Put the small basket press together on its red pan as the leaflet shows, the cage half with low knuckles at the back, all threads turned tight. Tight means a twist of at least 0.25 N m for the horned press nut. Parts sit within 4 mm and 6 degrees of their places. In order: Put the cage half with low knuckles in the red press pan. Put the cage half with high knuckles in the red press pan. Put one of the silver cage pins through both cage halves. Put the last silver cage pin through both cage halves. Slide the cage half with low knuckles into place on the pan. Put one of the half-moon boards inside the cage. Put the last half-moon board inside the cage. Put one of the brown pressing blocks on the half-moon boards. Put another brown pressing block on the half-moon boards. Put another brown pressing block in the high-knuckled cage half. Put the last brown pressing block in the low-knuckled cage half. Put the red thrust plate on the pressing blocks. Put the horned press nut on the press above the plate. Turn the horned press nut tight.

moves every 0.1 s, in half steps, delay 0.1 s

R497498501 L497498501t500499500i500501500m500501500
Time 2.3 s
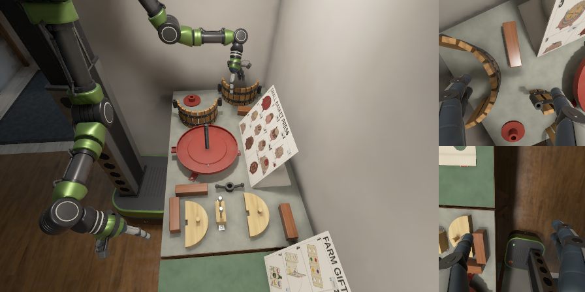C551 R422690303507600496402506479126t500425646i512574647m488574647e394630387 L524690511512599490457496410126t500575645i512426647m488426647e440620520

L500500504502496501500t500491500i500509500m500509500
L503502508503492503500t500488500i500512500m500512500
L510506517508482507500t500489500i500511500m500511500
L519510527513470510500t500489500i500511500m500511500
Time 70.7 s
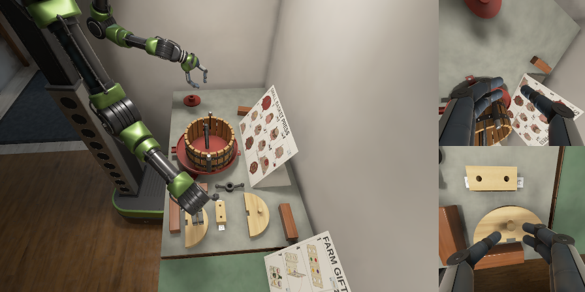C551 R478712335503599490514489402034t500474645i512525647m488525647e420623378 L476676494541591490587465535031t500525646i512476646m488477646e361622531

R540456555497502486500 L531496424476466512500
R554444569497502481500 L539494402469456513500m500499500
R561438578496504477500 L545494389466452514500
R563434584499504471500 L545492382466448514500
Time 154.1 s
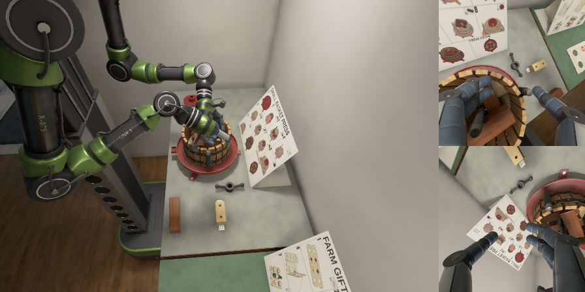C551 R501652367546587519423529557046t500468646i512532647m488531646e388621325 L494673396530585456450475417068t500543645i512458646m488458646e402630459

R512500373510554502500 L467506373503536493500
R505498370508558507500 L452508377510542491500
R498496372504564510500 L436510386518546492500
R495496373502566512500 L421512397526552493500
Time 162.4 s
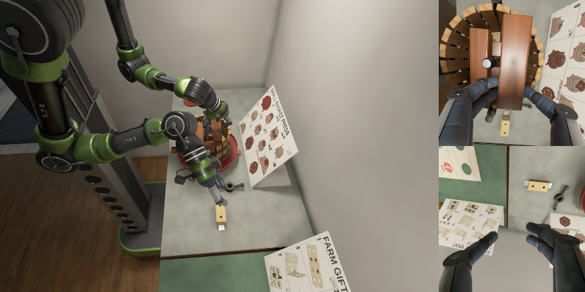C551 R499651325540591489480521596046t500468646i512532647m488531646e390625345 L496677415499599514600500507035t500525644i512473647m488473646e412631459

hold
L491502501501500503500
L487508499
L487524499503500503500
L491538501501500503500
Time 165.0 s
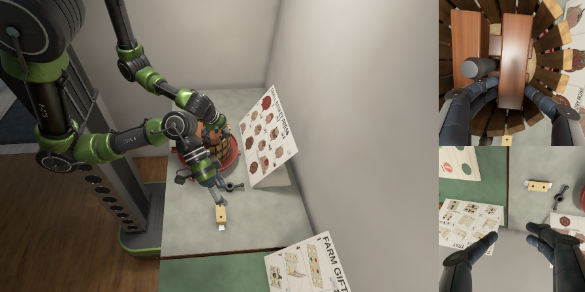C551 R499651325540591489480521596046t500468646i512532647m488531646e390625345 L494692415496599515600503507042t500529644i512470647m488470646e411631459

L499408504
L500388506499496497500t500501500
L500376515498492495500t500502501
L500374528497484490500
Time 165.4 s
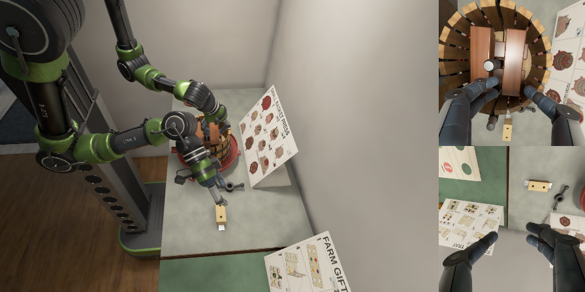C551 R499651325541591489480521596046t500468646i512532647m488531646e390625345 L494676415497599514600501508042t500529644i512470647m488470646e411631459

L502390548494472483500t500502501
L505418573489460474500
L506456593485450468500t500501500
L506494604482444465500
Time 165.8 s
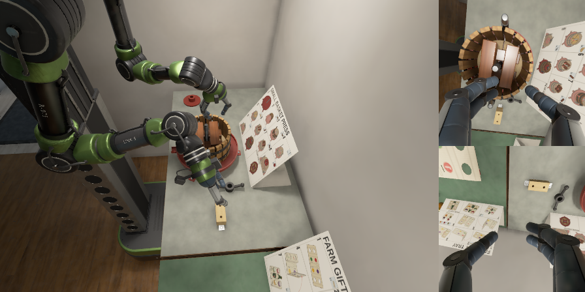C551 R499651325540591489480521596046t500468646i512532647m488531646e390625345 L496658424507599509596491526044t500531645i512470647m488470646e405630462

L503522607481440467500
L497538609480438470500
L493546609482436475500
L486550611482434480500
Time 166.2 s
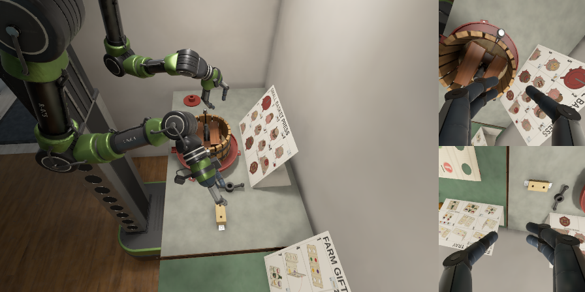C551 R499651325541591489480521596046t500468646i512532647m488531646e390625345 L497661443524597502577480560045t500532645i512470647m488470646e391627466

L479554612484430485500
L472556614488430493500
L465558613491428496500
L460558611495428502500
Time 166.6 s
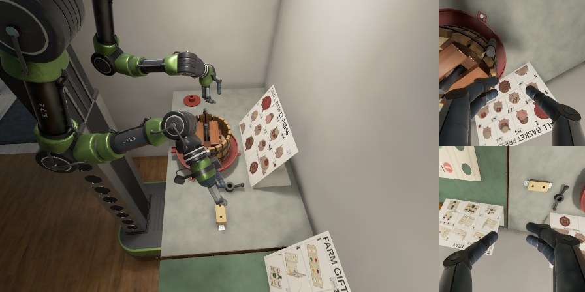C551 R499651325541591489480521596046t500468646i512532647m488531646e390625345 L493670463530595504544483588045t500532645i512470647m488470646e384626461

L456558610497428503500
L453556606499428504500
L449550607501426503500
L446542608502426501500
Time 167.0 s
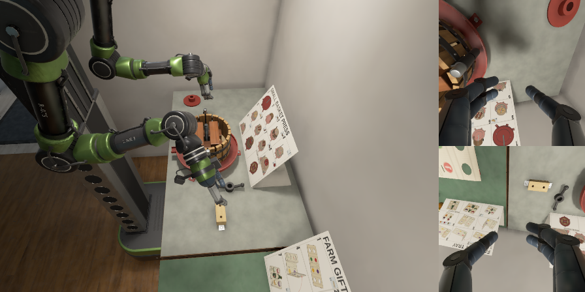C551 R499651325541591489480521596046t500468646i512532647m488531646e390625345 L486680482525596513503486599045t500532645i512470647m488470646e386626454

L444532607503426499500
L440522607502428494500
L438508607501428492500
L433496607501428487500
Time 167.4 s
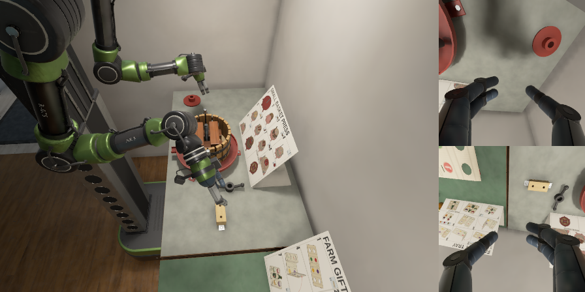C551 R499651325541591489480521596046t500468646i512532647m488531646e390625345 L476686502519595523460486591045t500532645i512470647m488470646e391627448

L430492605500430485500
L428494605499432482500
L434520594499438482500
L443558578498448484500
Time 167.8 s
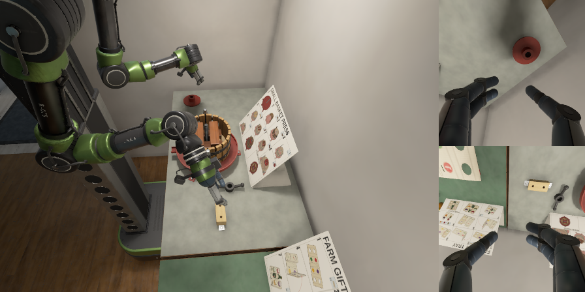C551 R499651325541591489480521596046t500468646i512532647m488531646e390625345 L464685520518594530425493566045t500532645i512470647m488470646e398628443

L458594556498462488500
L472616536499476493500
L485624520500486496500
L493618508
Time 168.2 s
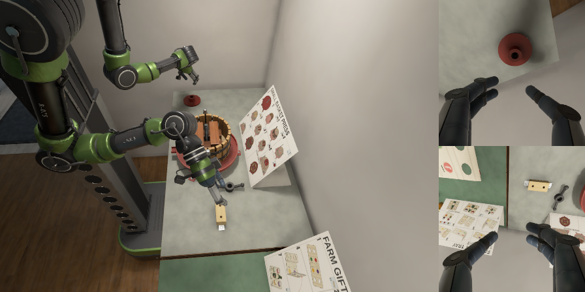C551 R499651325541591489480521596046t500468646i512532647m488531646e390625345 L457701530518593532412500548045t500532645i512470647m488470646e404630445

L497598503
L498568499
L498540499
L498520499
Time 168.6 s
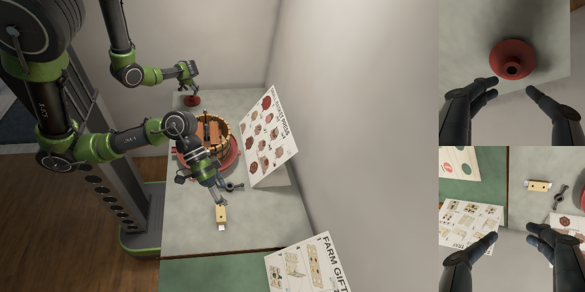C551 R499651325541591489480521596046t500468646i512532647m488531646e390625345 L457717531518593533412500547045t500532645i512470647m488470646e407630449

L498508499
hold
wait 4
L499500497
hold
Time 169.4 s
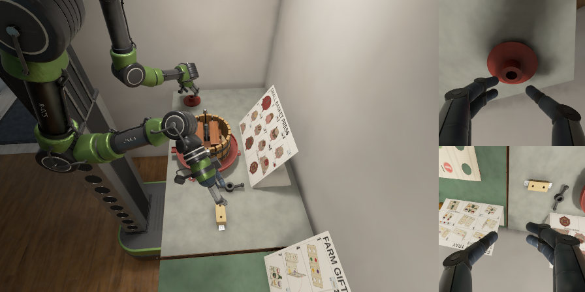C551 R499651325541591489480521596046t500468646i512532647m488531646e390625345 L457719531518593533412500547045t500532645i512470647m488470646e408630449

hold
hold
L499506497500498500500t500504500i500495500m500495500
L498516495t500505500i500494500m500494500
L496532494t500505500
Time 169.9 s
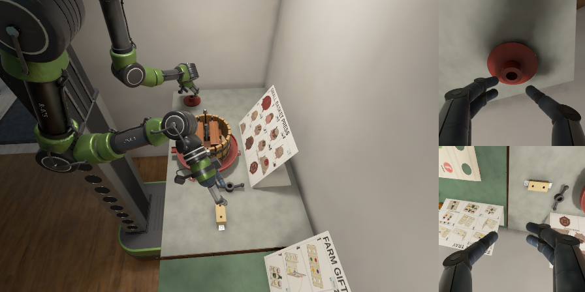C551 R499651325541591489480521596046t500468646i512532647m488531646e390625345 L457720531517593533411500546048t500533645i512468647m488468646e408630449

L496542494
L497540497
L499532497
L499518497
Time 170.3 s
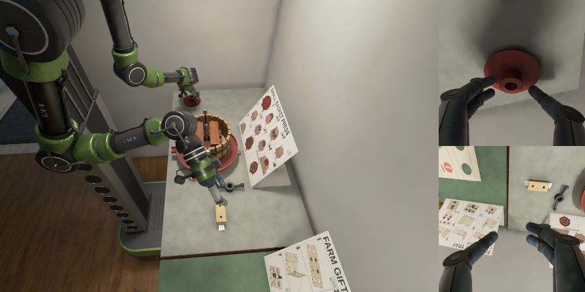C551 R499651325541591489480521596046t500468646i512532647m488531646e390625345 L456726530517593533411500546055t500537645i512464647m488464646e410631451

hold
hold
hold
L500502500502500501500t500495500i500505500m500505500
L499504502
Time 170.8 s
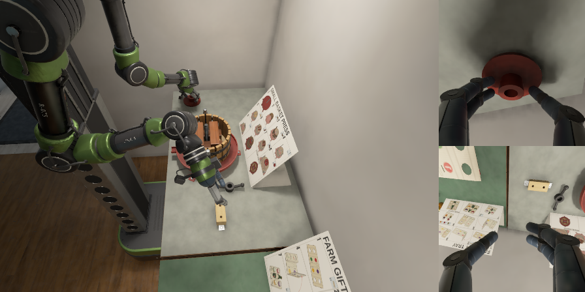C551 R499651325541591489480521596046t500468646i512532647m488531646e390625345 L456728530517593533411500546055t500536645i512465647m488465646e410631452

Lt500495500i500505500
Lt500495500i500505500m500505500
L498500499t500495500i500505500m500505500
Lt500495500i500505500m500505500
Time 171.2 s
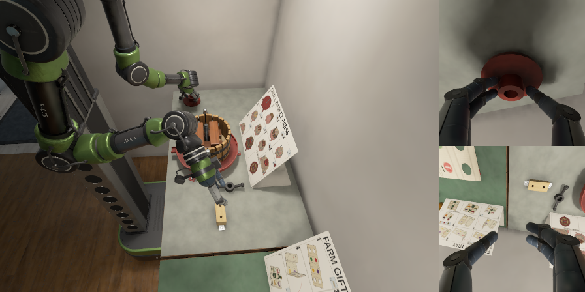C551 R499651325541591489480521596046t500468646i512532647m488531646e390625345 L456729530517593534411500546042t500530645i512471647m488471646e411631452

Lt500495500i500505500m500505500
Lt500495500i500505500m500505500
L498500499t500500501i500505500m500499500
Lt500493498i500505499m500505499
Lt500480492i500515495m500515495
L498498499t500470486i500523492m500524492
L498486499t500476490i500519493m500520494
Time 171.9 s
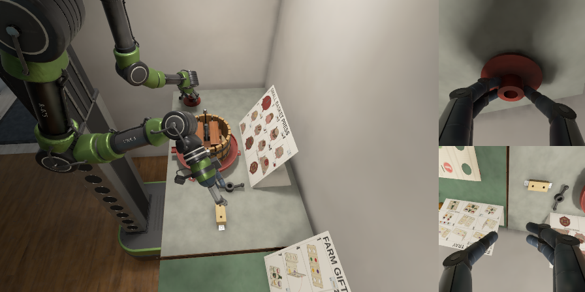C551 R499651325541591489480521596046t500468646i512532647m488531646e390625345 L456729530517593534411500546033t500524645i512475646m488474646e411631452

L498468499t500475490i500521493m500522493
L500436500t500473488i500524491m500524492
L502404501t500470486i500526490m500527490
L499376497t500468484i500527489m500528489
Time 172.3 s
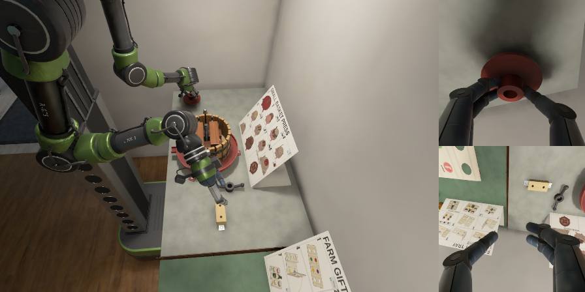C551 R499651325540591489480521596046t500468646i512532647m488531646e390625345 L456720530517593533411500546032t500524644i512475646m488474646e407630449

L499364497
L501360496501502498500t500469485
L505360493501504498500
L513360488500508500500
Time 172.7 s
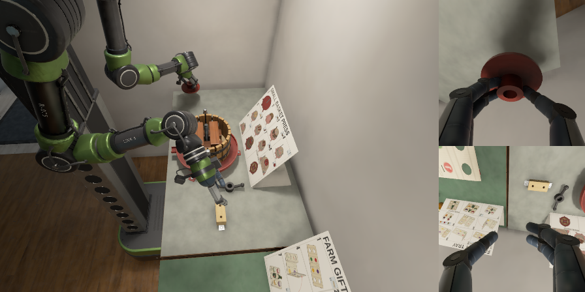C551 R499651325541591489480521596046t500468646i512532647m488531646e390625345 L457697530518593533412500547032t500524644i512475646m488474646e402629443

L523366479500512500500
L539378466500520500500
L555394453500526500500
L575422437498536499500
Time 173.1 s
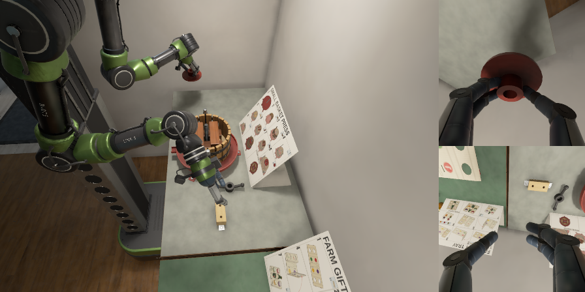C551 R499651325541591489480521596046t500468646i512532647m488531646e390625345 L463675524521593531417500556032t500524644i512475646m488474646e399629443

L590452426498544499500
L595476413498552499500
L590488405499554497500
L579494394499558497500
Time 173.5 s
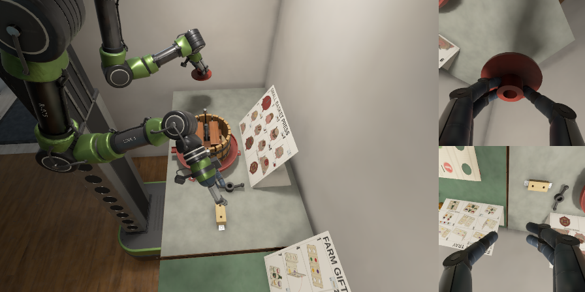C551 R499651325540591489480521596046t500468646i512532647m488531646e390625345 L479670510528593523436500577032t500524644i512475646m488474646e396629448

L567496387499560497500
L553494379501562498500
L542494373501564498500
L529494367501564498500
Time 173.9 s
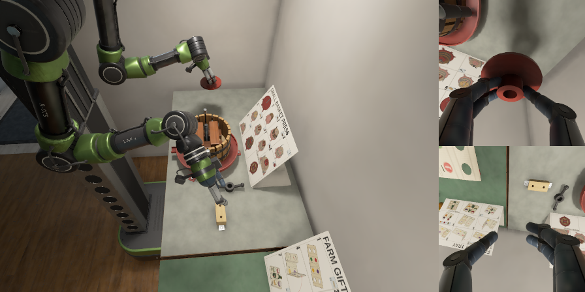C551 R499651325540591489480521596046t500468646i512532647m488531646e390625345 L489669489535593512468500595032t500524644i512475646m488474646e391628452

L519494366499564497500
L509494366499562497500
L502494365499562497500
L493494366498560499500
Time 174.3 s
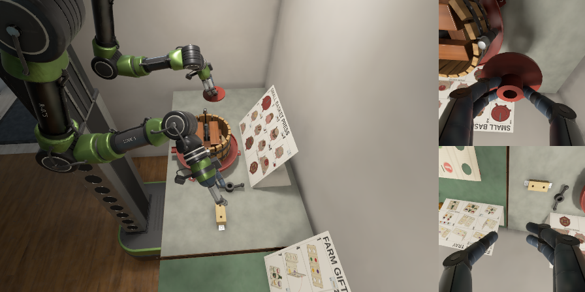C551 R499651325540591489480521596046t500468646i512532647m488531646e390625345 L492669466537593499505499600032t500524644i512475646m488474646e385626460

L487494366498558499500
L478496366498556499500
L473496369498554499500
L470498376498550499500
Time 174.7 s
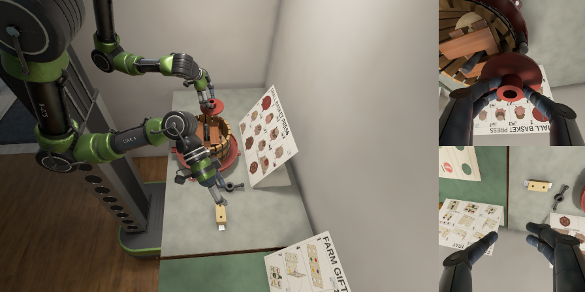C551 R499651325540591489480521596046t500468646i512532647m488531646e390625345 L489668442535593487537499593032t500524644i512475646m488474646e385625470

L472502387498544499500
L478506416498534499500
L487510445498522499500
L494508472
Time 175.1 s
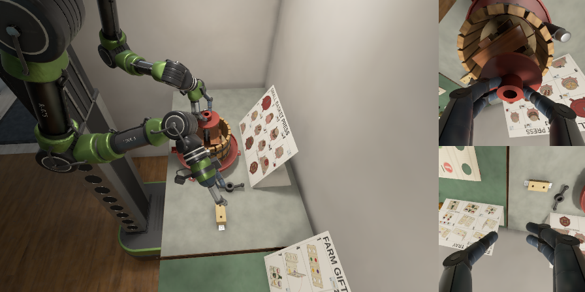C551 R499651325540591489480521596046t500468646i512532647m488531646e390625345 L485670426531593479557499582032t500524644i512475646m488474646e389625476

L496504488
L498498495498502499500
hold
hold
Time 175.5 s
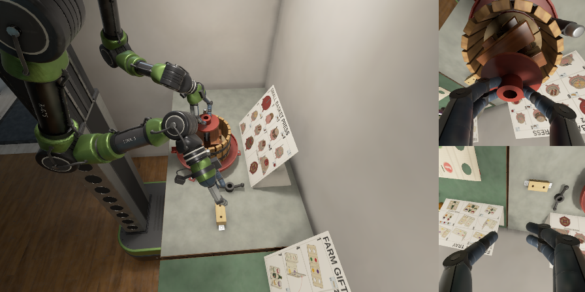C551 R499651325541591489480521596046t500468646i512532647m488531646e390625345 L484671425531592478558500581032t500524644i512475646m488474646e390625476

hold
L496498499499500504500
L494504498497500507500
L496508499
L496512499
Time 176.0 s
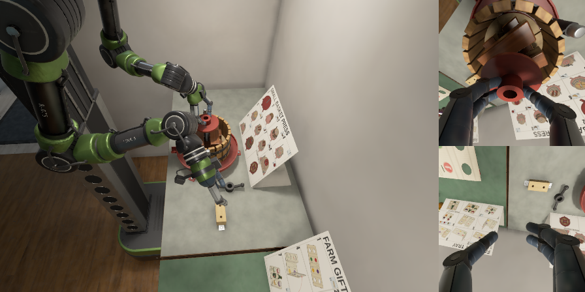C551 R499651325541591489480521596046t500468646i512532647m488531646e390625345 L484671424529593477558502581032t500524644i512475646m488474646e390626475

L498514499
L498514499t500470486i500528488m500529489
L497518501
L496524500
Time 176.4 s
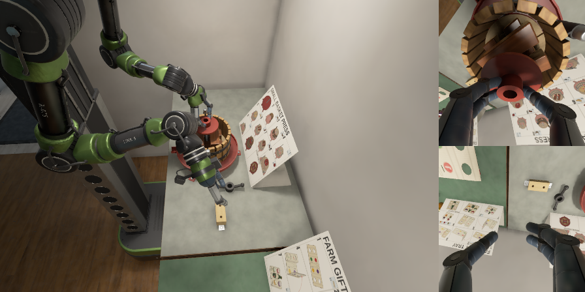C551 R499651325541591489480521596046t500468646i512532647m488531646e390625345 L484675424528593477558503581032t500524644i512476646m488474646e390626475

L497534501
L498538499
L498538499
L498530499
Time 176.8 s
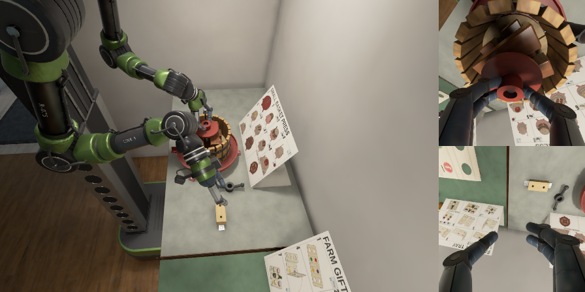C551 R499651325541591489480521596046t500468646i512532647m488531646e390625345 L484681424528593477558503581032t500524644i512476646m488474646e390626475

L497520501
L498514499
hold
hold
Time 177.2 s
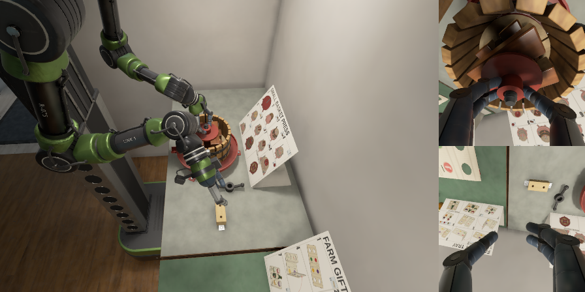C551 R499651325541591489480521596046t500468646i512532647m488531646e390625345 L484686424528593477558503581032t500524644i512476646m488474646e390626475

hold
R500510506501500498500t500496500i500504500m500504500 L498500499t500477491i500521492m500522492
R501524518503502499500t500489500i500511500m500511500 L498498499t500492498i500508498m500508498
R506550535507502499500 L498488499t500501500i500499500m500499500
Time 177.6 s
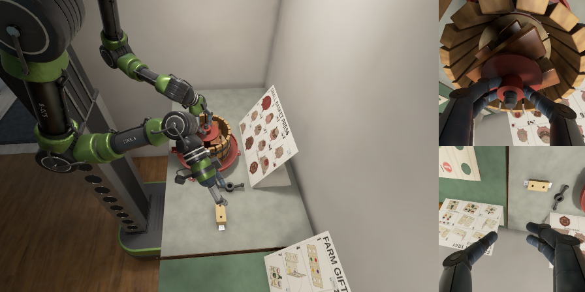C551 R500652326541591489480520596053t500465646i512535647m488534646e389625344 L484686424528593477558503581033t500524644i512475646m488474646e390626475

R510574551512504498500 L497472501t500502500i500498500m500498500
R515592564514504497500 L500442504t500502500i500497500m500497500
R516604573514506497500i500501500 L502420516503498499500t500503500i500496500m500496500
R516608578515506500500 L510430551509492495500t500507500i500492500m500494500
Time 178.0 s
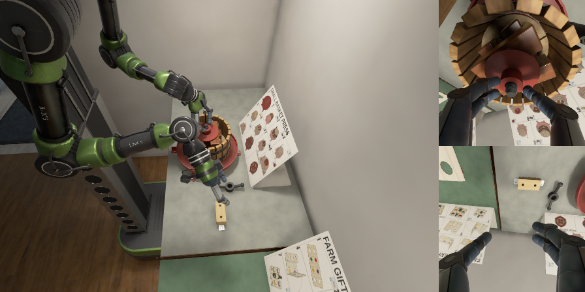C551 R502667337542591495483514598067t500457646i512542647m488542646e391625339 L484678425528593477558502581038t500527645i512472647m488471647e389625475

R514610577515506500500 L517454587514482491500t500507501i500494500
R514608577514504501500 L521480614513470488500
R516608578516504504500 L521494625508458486500t500503501i500498500
R517608580512506513500 L521502631502448484500
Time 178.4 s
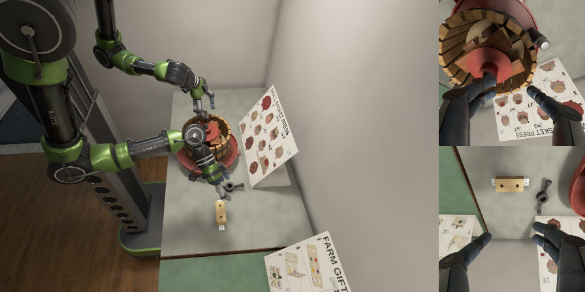C551 R505687350542591501486505599068t500457646i512542647m488542646e400628337 L488672442537592488545494589050t500534646i512467647m488467647e383624472

R518608578508508523500 L521506631498440484500t500501500
R520608579504508534500 L523508632496436488500
R523608578501508541500 L527510631492434493500
R520598573498506547500 L530510630491434496500
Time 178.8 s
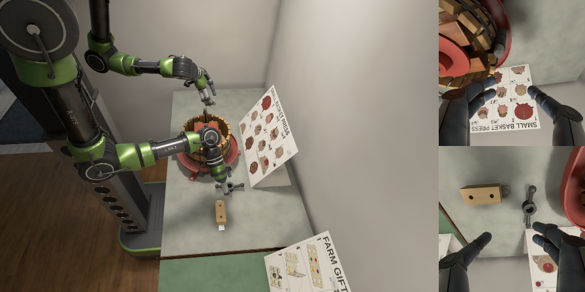C551 R509709366522597502492500600068t500457646i512542647m488542646e418631344 L493673469546589502504495600052t500535646i512466647m488466646e381624462

R518586563497506546500 L532512629491436501500
R512560546497504535500 L533512623492438503500
R506536528497504523500 L531512610494444504500
R501516513499502513500 L522508584497456503500
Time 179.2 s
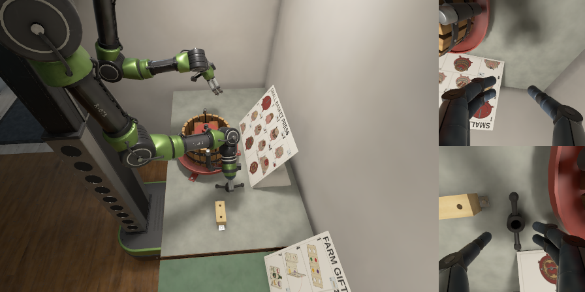C551 R511719374503600500494501600068t500457646i512542647m488542646e438629354 L499675488542590512472500596052t500535646i512466647m488466646e394629454

R498506506 L514504557499470504500
L505500530499484502500
hold
hold
